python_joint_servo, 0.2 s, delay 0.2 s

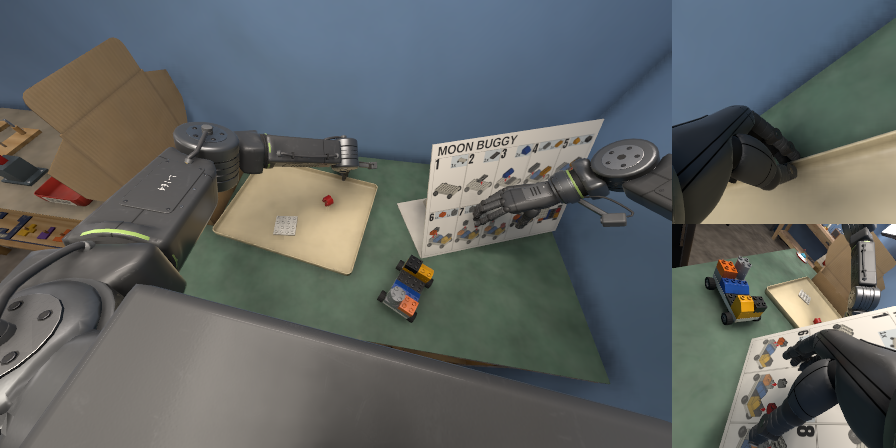R joints 95 66 -109 92 129 -67 -84, 469 -289 138, 0 0 -100, -11 99 0, 80, tips 13 -7 104, 18 85 106, 3 85 106, -11 86 102, -23 82 89. L joints 77 21 -104 73 43 -62 88, 636 108 23, 0 0 -100, -96 -28 0, 2, tips 9 -31 104, 21 -42 105, 5 -48 106, -8 -36 47, -18 -35 42. Torso joints 726. Camera 121 14 581, 50 12 -86, 23 -97 0
right.servo_j([1.651, 1.147, -1.897, 1.603, 2.259, -1.167, -1.462])
right.gripper.move(0.080)
right.move_thumb(0.013, -0.007, 0.104)
right.move_index(0.018, 0.085, 0.106)
right.move_middle(0.003, 0.085, 0.106)
right.move_ring(-0.011, 0.086, 0.102)
right.move_little(-0.023, 0.082, 0.089)
left.servo_j([1.336, 0.373, -1.813, 1.272, 0.743, -1.076, 1.542])
left.gripper.move(0.002)
left.move_thumb(0.009, -0.031, 0.104)
left.move_index(0.021, -0.042, 0.105)
left.move_middle(0.005, -0.048, 0.106)
left.move_ring(-0.008, -0.036, 0.047)
left.move_little(-0.018, -0.035, 0.042)
torso.move(0.726)

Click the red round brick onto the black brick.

right.servo_j([1.650, 1.146, -1.897, 1.602, 2.260, -1.167, -1.462])
right.move_thumb(0.013, -0.007, 0.105)
right.move_index(0.018, 0.086, 0.105)
right.move_middle(0.003, 0.086, 0.106)
right.move_little(-0.023, 0.085, 0.087)
left.servo_j([1.336, 0.372, -1.812, 1.270, 0.745, -1.076, 1.541])
left.gripper.move(0.036)
left.move_thumb(0.012, -0.012, 0.104)
left.move_index(0.020, -0.063, 0.105)
left.move_middle(0.005, -0.066, 0.105)
left.move_ring(-0.008, -0.034, 0.053)
left.move_little(-0.017, -0.033, 0.048)
